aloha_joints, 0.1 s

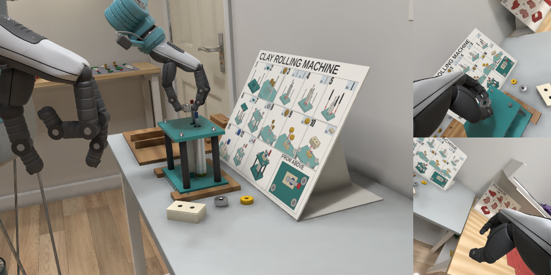R joints 38 67 -29 124 60 -73 30, 448 -302 263, 0 0 -100, 97 26 0, 24, tips 15 19 125, 15 74 125, 6 43 74. L joints 92 53 -108 128 38 -79 100, 438 219 190, -1 0 -100, -97 -23 1, 20, tips 16 -29 124, 24 -64 125, 6 -65 125. Torso joints 382. Base. Camera 668 -664 393, -20 93 -29, 98 19 -8
[1.605, 0.923, -1.893, 2.242, 0.671, -1.376, 1.742, 0.21, 0.016, -0.029, 0.124, 0.024, -0.064, 0.125, 0.006, -0.065, 0.125, 0.656, 1.173, -0.502, 2.171, 1.040, -1.280, 0.522, 0.26, 0.015, 0.019, 0.125, 0.015, 0.074, 0.125, 0.006, 0.043, 0.074, 0.382, 0.000, 0.000, 0.000]

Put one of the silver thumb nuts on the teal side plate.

[1.587, 0.835, -1.863, 2.145, 0.717, -1.469, 1.857, 0.06, 0.018, -0.043, 0.120, 0.023, -0.056, 0.123, 0.006, -0.057, 0.122, 0.654, 1.174, -0.502, 2.171, 1.040, -1.278, 0.522, 0.26, 0.015, 0.019, 0.125, 0.015, 0.074, 0.125, 0.006, 0.044, 0.074, 0.382, 0.000, 0.000, 0.000]
